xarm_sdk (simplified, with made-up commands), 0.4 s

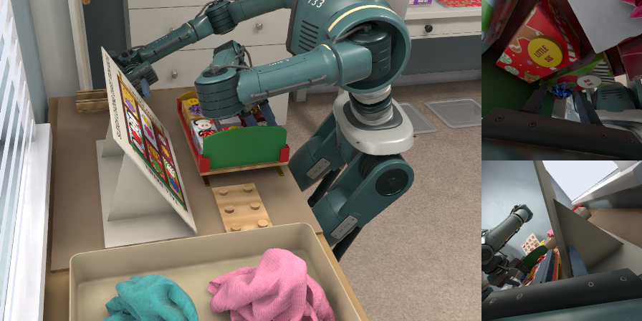R 525 -50 133, -15 99 -1, 85 13 -50, 28. L 213 76 97, -44 38 -81, -66 -76 0, 55. Base. Camera 433 1240 817, -11 -82 -56, -99 11 4
right.set_servo_cartesian([525.5, -50.3, 132.7, -90.7, -59.8, 9.1])
right.set_gripper_position(219)
left.set_servo_cartesian([213.0, 76.3, 96.6, -179.9, 35.5, -40.9])
left.set_gripper_position(423)
base.move(0.0, 0.0, 0.0)

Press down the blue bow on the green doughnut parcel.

right.set_servo_cartesian([526.2, -56.4, 132.7, -90.6, -59.8, 9.1])
right.set_gripper_position(275)
left.set_servo_cartesian([212.5, 76.8, 100.8, -179.9, 34.5, -40.9])
base.move(0.0, -0.1, 0.0)
